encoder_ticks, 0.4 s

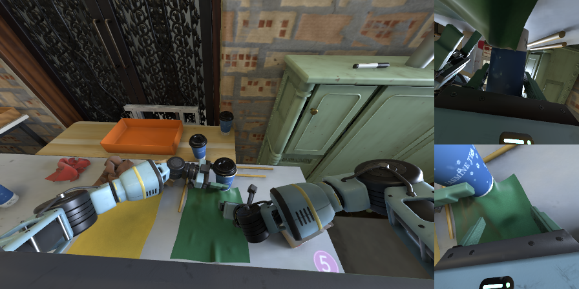R joints 92 24 -118 118 20 -71 123, 402 -46 40, 53 18 -83, -2 -97 -23, 98. L joints 67 28 -74 76 138 -42 86, 494 -12 97, 0 -96 -27, 100 0 0, 70. Torso joints 459. Base. Head 3 45. Camera 162 4 628, 71 4 -71, 5 -100 0
3097,2316,700,3395,2276,1242,3451,98,2810,2372,1208,2914,3617,1571,3021,70,459,0,0,2048,2083,2561

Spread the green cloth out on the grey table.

3151,2263,725,3334,2570,1286,3325,74,2810,2373,1209,2916,3618,1571,3021,68,459,0,0,2048,2083,2561
